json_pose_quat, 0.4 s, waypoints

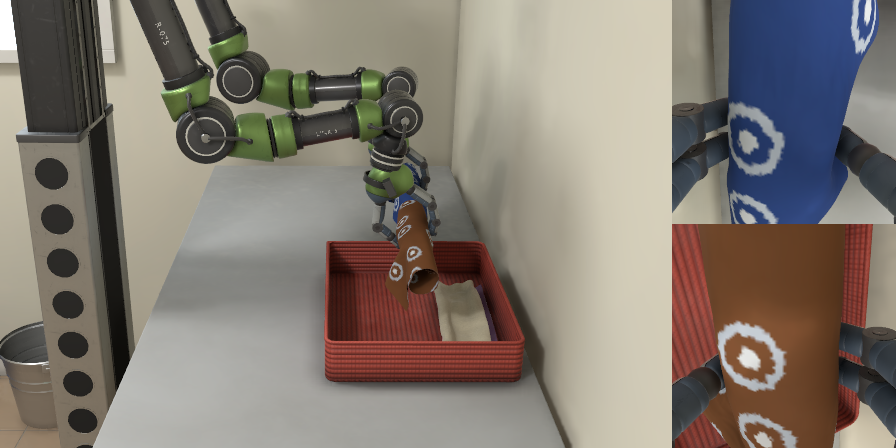R 570 -155 982, 44 1 -90, 90 1 44, 51, tips 0 -34 145, 12 35 147, -12 34 146. L 576 144 966, 39 1 -92, -92 -1 -39, 53, tips 0 34 145, 12 -36 147, -12 -36 147. Base. Camera 440 -1628 1587, -1 93 -37, 100 1 0
{"right": {"position": [0.570, -0.155, 0.982], "rotation": [0.158, 0.684, 0.694, 0.161], "gripper": 0.051, "thumb": [0.000, -0.034, 0.145], "index": [0.012, 0.035, 0.147], "middle": [-0.012, 0.034, 0.146]}, "left": {"position": [0.576, 0.144, 0.966], "rotation": [0.141, -0.698, 0.688, -0.139], "gripper": 0.053, "thumb": [0.000, 0.034, 0.145], "index": [0.012, -0.036, 0.147], "middle": [-0.012, -0.036, 0.147]}, "base": [0.000, 0.000, 0.000]}

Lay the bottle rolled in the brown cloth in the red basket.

{"right": {"position": [0.569, -0.153, 0.984], "rotation": [0.159, 0.684, 0.694, 0.161], "gripper": 0.036, "thumb": [0.000, -0.013, 0.139], "index": [0.012, 0.017, 0.142], "middle": [-0.012, 0.017, 0.142]}, "left": {"position": [0.575, 0.146, 0.967], "rotation": [0.140, -0.698, 0.688, -0.140], "gripper": 0.038, "thumb": [0.000, 0.013, 0.139], "index": [0.012, -0.017, 0.143], "middle": [-0.012, -0.017, 0.143]}}
